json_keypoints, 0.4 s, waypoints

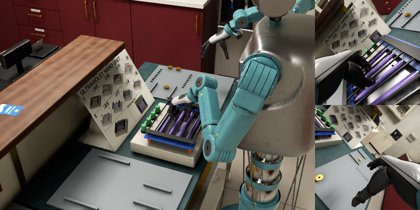R 345 -440 203, 0 0 -100, 98 17 0, 96, tips 15 -12 123, 24 106 124, 7 106 126. L 370 -4 115, 0 2 -100, -100 1 0, 27, tips 15 -26 124, 23 -68 125, 7 -68 125. Base. Camera -57 1240 1070, 33 -76 -56, -92 -38 -2
{"right": {"points": [345.4, -440.5, 323.0, 287.8, -450.4, 203.2, 402.0, -430.1, 202.8], "thumb": [15.4, -12.1, 123.1], "index": [23.9, 106.2, 124.0], "middle": [6.8, 106.1, 125.7]}, "left": {"points": [370.7, -5.7, 234.8, 346.8, -3.6, 114.9, 393.8, -4.0, 114.7], "thumb": [14.8, -26.5, 124.2], "index": [23.2, -68.5, 125.0], "middle": [6.9, -68.5, 125.0]}, "base": [0.0, 0.0, 0.000]}

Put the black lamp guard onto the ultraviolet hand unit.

{"right": {"points": [330.8, -400.8, 307.0, 292.6, -428.6, 187.3, 367.7, -373.4, 186.8], "thumb": [15.5, 4.1, 124.3], "index": [23.8, 86.9, 125.5], "middle": [6.7, 90.9, 125.2]}, "left": {"points": [370.8, -5.9, 222.7, 353.9, -3.9, 102.8, 387.0, -4.2, 102.7], "thumb": [14.8, -27.9, 123.7], "index": [23.3, -68.0, 124.5], "middle": [6.8, -68.0, 124.5]}, "base": [0.0, 0.1, 0.000]}
